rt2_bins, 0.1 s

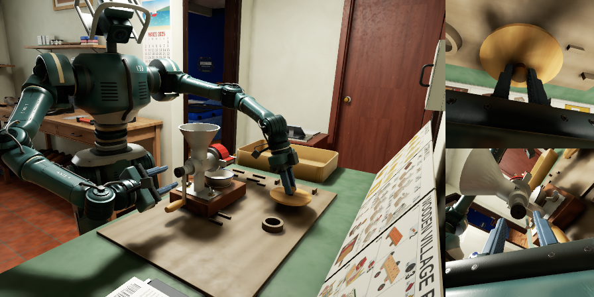R 504 -76 147, -18 98 0, 69 12 -71, 44. L 685 265 78, 34 7 -94, -20 98 0, 25. Base. Camera 1163 -509 450, -69 67 -27, 69 72 3

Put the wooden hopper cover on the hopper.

0 128 128 128 128 128 128 153 124 123 146 128 128 124 218 128 128 128
